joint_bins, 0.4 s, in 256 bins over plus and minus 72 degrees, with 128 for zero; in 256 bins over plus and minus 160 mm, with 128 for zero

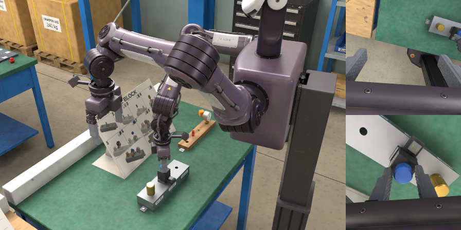R joints 100 -9 -126 90 -52 10 -22, 391 71 124, -1 0 -100, -51 86 0, 35. L joints -11 139 21 107 -76 46 128, 429 343 469, 0 0 -100, 0 -100 0, 110. Torso joints 841. Base. Camera -109 1040 1064, 36 -76 -54, -91 -41 -2

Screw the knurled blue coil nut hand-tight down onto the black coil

129 127 127 128 129 128 44 81 128 128 128 128 128 128 128 255 128 128 128 128
